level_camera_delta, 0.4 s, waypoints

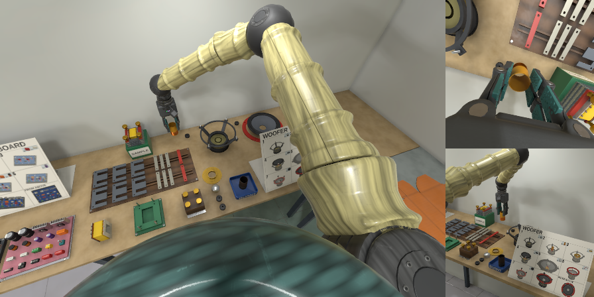R -256 685 685, 0 100 1, -93 0 -36, 36. Base. Head -19 52. Camera 846, 0 79 62, 100 0 0

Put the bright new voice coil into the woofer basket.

R580460500499501500495 B500500500 E501500
